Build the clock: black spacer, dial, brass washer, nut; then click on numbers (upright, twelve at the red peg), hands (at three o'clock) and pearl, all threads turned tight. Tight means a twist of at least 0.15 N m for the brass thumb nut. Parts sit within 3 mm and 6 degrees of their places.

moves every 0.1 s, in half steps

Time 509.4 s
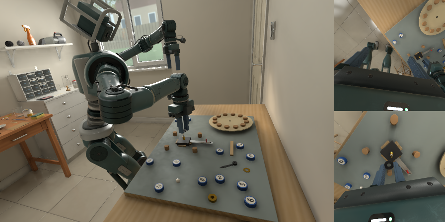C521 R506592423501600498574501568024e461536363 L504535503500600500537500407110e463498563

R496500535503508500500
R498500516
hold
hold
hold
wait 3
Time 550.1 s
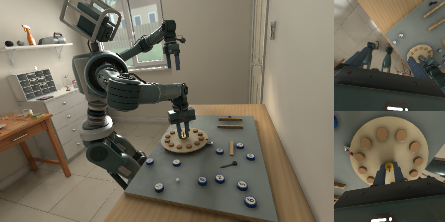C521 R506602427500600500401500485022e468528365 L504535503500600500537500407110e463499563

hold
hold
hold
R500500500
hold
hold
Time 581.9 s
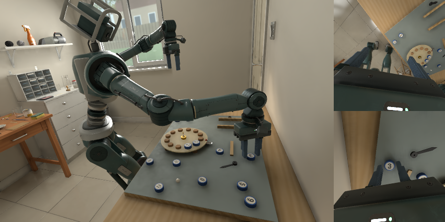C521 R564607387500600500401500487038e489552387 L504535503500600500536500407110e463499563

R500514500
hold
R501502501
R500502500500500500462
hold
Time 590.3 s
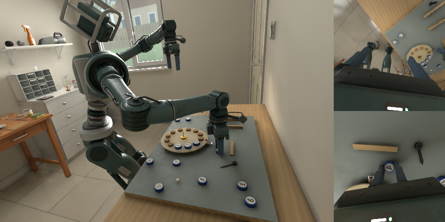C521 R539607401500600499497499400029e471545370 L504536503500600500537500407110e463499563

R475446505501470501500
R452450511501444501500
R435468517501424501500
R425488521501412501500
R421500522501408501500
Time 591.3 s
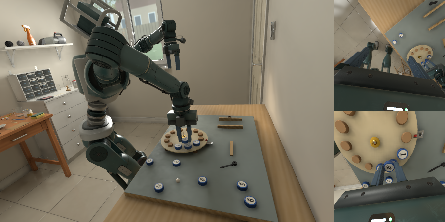C521 R504597411501600499598499482029e462498367 L504535503500600500537500407110e463499563

R429504519500414503500
R438508517500426500500
R456508512500448500500
R476506507501472501500
hold
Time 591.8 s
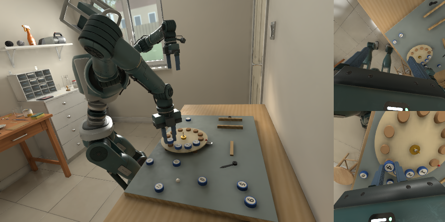C521 R490598415500600500592500539029e460492369 L504535503500600500537500407110e463499563

R499502501500498500500
hold
hold
hold
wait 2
R501506499
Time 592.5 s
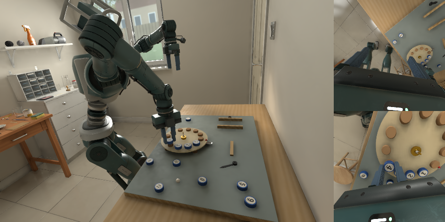C521 R490599415500600500592500540029e460493369 L504535503500600500537500407110e463499563

R503514500
R503518500
R500518500500498500500
R499518499
R500518500
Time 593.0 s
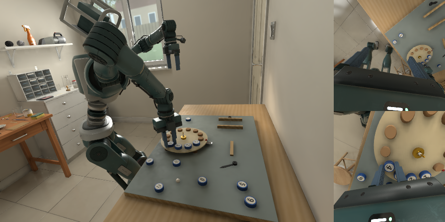C521 R490603415501600500591500540029e462497368 L504535503500600500537500407110e463499563

R500518500
R500522500
R499524499
hold
hold
hold
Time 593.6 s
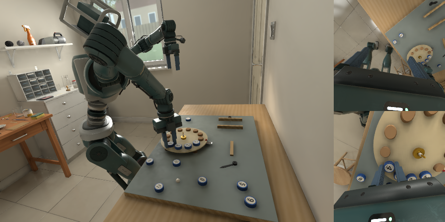C521 R490603415501600499591499540029e462498367 L504535503500600500537500407110e463499563

R500510500
R500502500500500503510
R500500500
hold
hold
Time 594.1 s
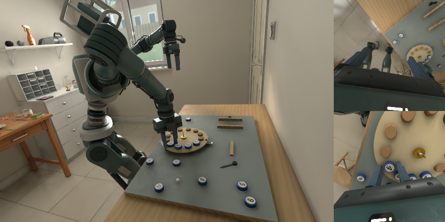C521 R490603415500600499591500540039e462498367 L504535503500600500537500407110e463499563

R500496500
R500478500
R501460496
R510468479501494499500
R522488456500486500500
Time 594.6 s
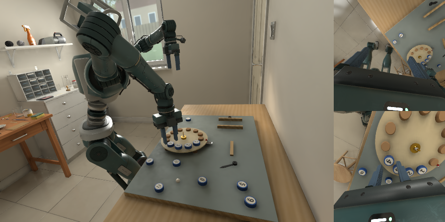C521 R492597412500600500590500543039e459491369 L504535503500600500537500407110e463499563

R536500425500476500500
R546502404500466500500
R552500393500462500500
R552500393500462500500
R552504393499462501500
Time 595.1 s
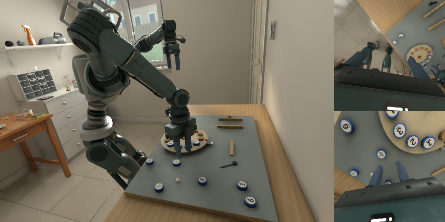C521 R505597386500600500573500568039e455489369 L504535503500600500537500407110e463499563

R549512396499464501500
R546518401500466500500
R540522413500468500500
R527518442497478500500
R516510470497488500500
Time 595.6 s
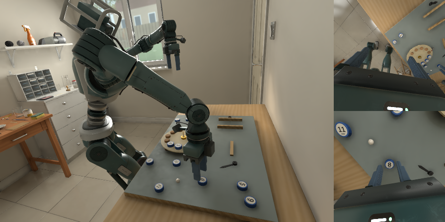C521 R515602364500600500553500585039e456500364 L504535503500600500537500407110e463499563

R507504487
hold
hold
hold
hold
R500512503
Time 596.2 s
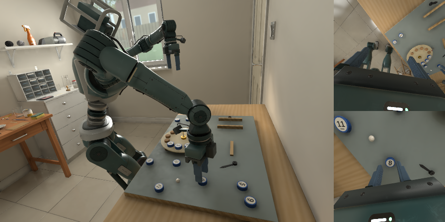C521 R516602363500600499552501585039e457501364 L504535503500600500537500407110e463499563

R501524504501500499500
R500528503
R500522500
R500516500
hold
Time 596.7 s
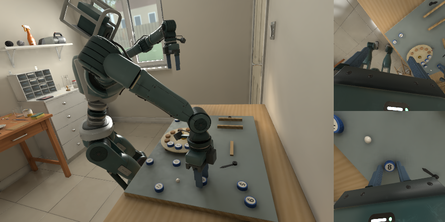C521 R516608364500600500552500585039e458504364 L504535503500600500537500407110e463499563

hold
R500500500500500500461
hold
hold
hold
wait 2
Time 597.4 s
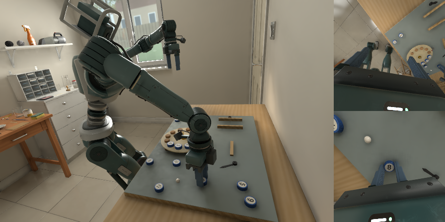C521 R516608364500600500552500585028e458504364 L504535503500600500537500407110e463499563

R500480500
R499458504500504500500
R497440520500520500500
R494438542500540500500
R490444569500564500500
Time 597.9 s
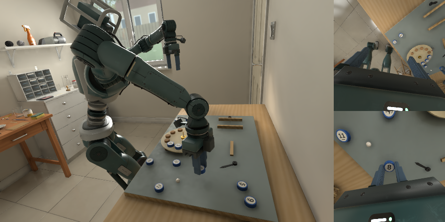C521 R515597368501600500565500576028e455496365 L504535503500600500537500407110e463499563

R487454589500584500500
R485474599501592499500
R485492599503594500500
R487500597503594500500
R485500596501594499500
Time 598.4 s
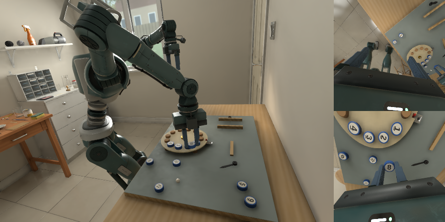C521 R511591394500600500600500505028e459487371 L504535503500600500537500407110e463499563

R485500596501594499500
R487500595501592499500
R488500596501592499500e549486536
R487500595501592499500e553484546
R485500596503592500500e558482556
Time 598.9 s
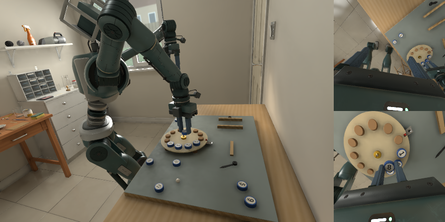C521 R507591420501600499570499429028e471482381 L504535503500600500537500407110e463499563

R487498595503592500500e558478567
R488506593501590499500e563478581
R489522589501584499500e564496580
R491530573503570500500e558520553
R494528548503550500500e541534522
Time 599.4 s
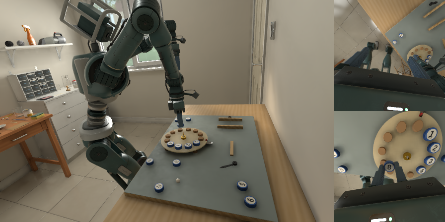C521 R503595444500600499501499400028e488480400 L504536503500600500537500407110e463499563

R498520524501528499500e525532500
R500514508500512500500e511524492
R501506501500504500500e504514490
Re500506494
R500500500
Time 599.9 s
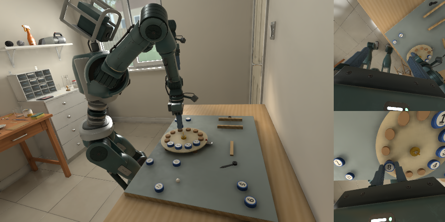C521 R503598447500600500488500401028e492486399 L504535503500600500537500407110e463498563

hold
hold
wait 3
R497506500500498500500e503508494
R496512501500496500500e506518492
R496520501500496500500e510524490
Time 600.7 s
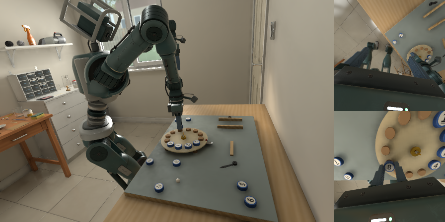C521 R502599447500600500490500401028e492487398 L504536503500600500537500407110e463499563

R500524500e511524494
R501520499
R500516500
R500518500
R500522500
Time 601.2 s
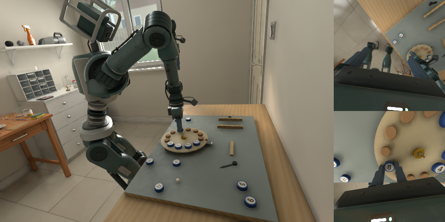C521 R502603447501600500491500400028e494491398 L504535503500600500536500407110e463499563

hold
R499522499
hold
hold
R500510500
R499502499501500501510
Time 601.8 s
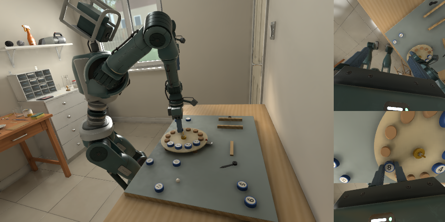C521 R502603447501600500491500400028e495491399 L504536503500600500537500407110e463499563

R500500500
R500500500
hold
R500494500
R501474499
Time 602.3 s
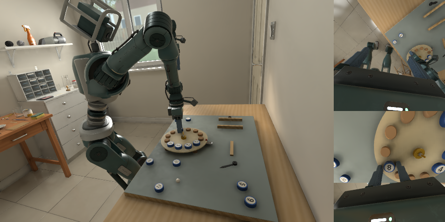C521 R502603447500600500491500400038e494491398 L504535503500600500537500407110e463499563

R503452492500502500500
R512448466500506500500
R523458438500512500500
R532478415500516500500
R536494406499518501500
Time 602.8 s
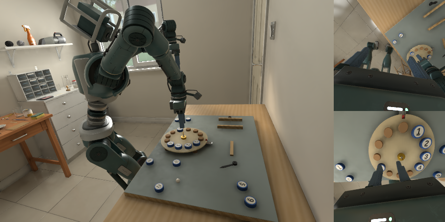C521 R507592435501600500483501402038e480489383 L504535503500600500536500407110e463499563

R539500400499518501500
R539502397500518500500
R539502397500520500500
R539500397497520500500
R539500397497518500500
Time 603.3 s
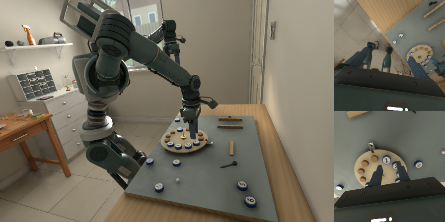C521 R517592408500600501466501406038e468493372 L504535503500600500536500407110e463499563

R540500398497518500500
R542500397497520500500
R540500396499520499500
R539500397500518500500
R539500400500518500500
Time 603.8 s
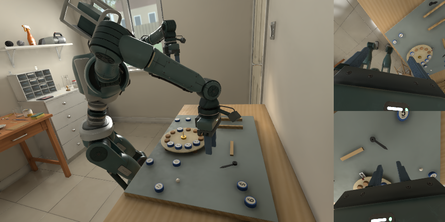C521 R528592380500600501450501414038e465497369 L504535503500600500537500407110e463499563

R539506400497518500500
R539510403497518500500
R530516425499514499500
R520518449499510499500
R517518461499508499500
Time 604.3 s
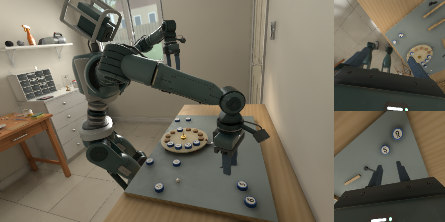C521 R537595359500600500438501422038e468510366 L504535503500600500537500407110e463499563

R517520463500506500500e497580489
R517522461500506500500e489630489
R516520456499508501500e497634506
R517518458497510500500e520598520
R521514462499508499500e532566530
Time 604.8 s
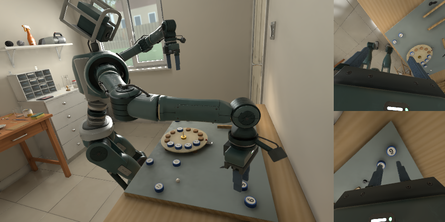C521 R541600347501600500432501427038e469537366 L504535503500600500536500407110e463498563

R517514463499506501500e538544533
R514508472499504501500e532520527
R510504482499504499500
R506502492499502499500
hold
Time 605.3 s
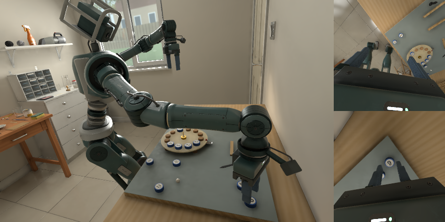C521 R544602341500600501429501430038e476544372 L504535503500600500537500407110e463499563

hold
hold
hold
R499512499
R499524499
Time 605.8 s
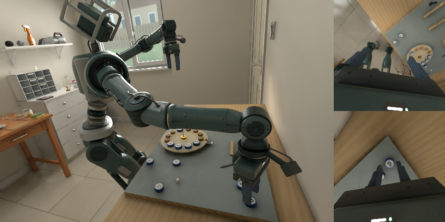C521 R544604341501600500429500429038e476544372 L504535503500600500537500407110e463499563

R499528499499500501500
R500522500
R500514500
hold
hold
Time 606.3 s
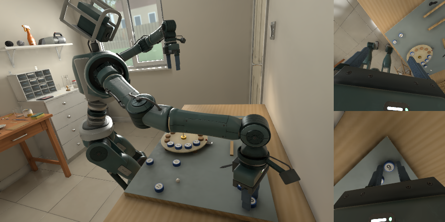C521 R544608340500600499429500429038e477546373 L504535503500600500536500407110e463499563

R501500501500500500462
hold
hold
hold
hold
hold
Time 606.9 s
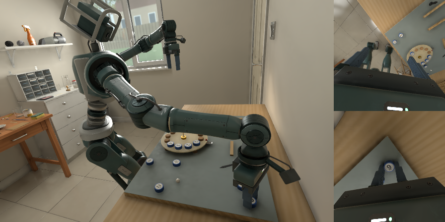C521 R544608341500600499429500429028e477546374 L504535503500600500537500407110e463499563

R499478501
R497458506
R490448527500500497500e461460463
R483448554500498497500e447426452
R477462579500496500500e459376459
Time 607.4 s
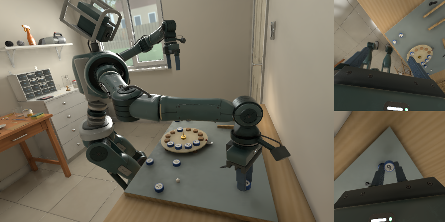C521 R542597349501600498430500428028e469537367 L504535503500600500536500407110e463499563

R471484599501496501500e480358483
R462500610504496501500e490382499
R461504611504496501500
R464502611503496500500
R465502613503496500500
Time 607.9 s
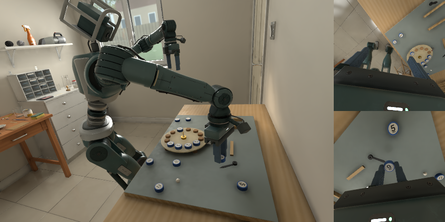C521 R532596378500600499433500426028e466510365 L504535503500600500537500407110e463499563

R465500613501494501500
R465500613500494500500
R467500611500496500500
R467502611503496500500e514534500
R471502599503496500500e513548499
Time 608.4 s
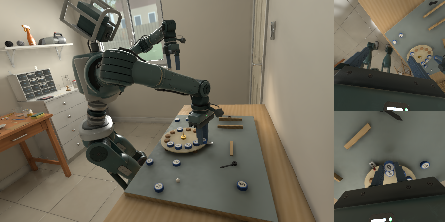C521 R523597408500600500437500422028e468512366 L504535503500600500536500407110e463498563

R477500573500496500500e520532506
R484500558e527484516
R485498554500498500500e537452529
R481498572501496499500e548446540
R475498592501496499500e562444557
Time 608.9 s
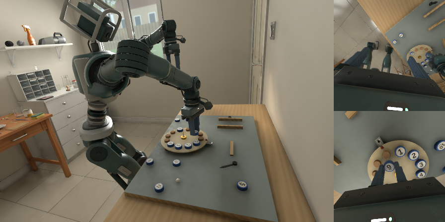C521 R517596426501600499439500421028e476508372 L504535503500600500536500407110e463498563

R471504602500496500500
R472510597501496501500
R478512575503496500500
R486510542
R494506517
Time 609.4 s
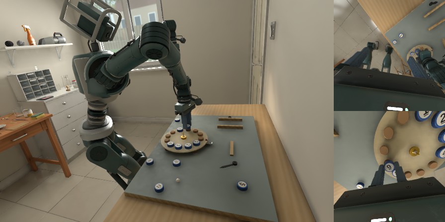C521 R511599446500600500442500419028e491499389 L504535503500600500537500407110e463498563

R500502506
hold
hold
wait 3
R503500500
R506502500
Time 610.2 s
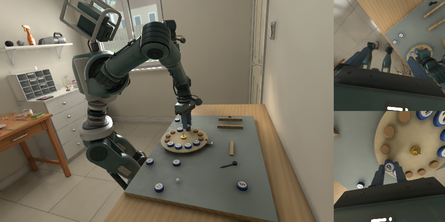C521 R511599446500600500441500419028e492499389 L504535503500600500537500407110e463498563

R506512500
R501520499
R500522500
R500518500500498500500
R500516500
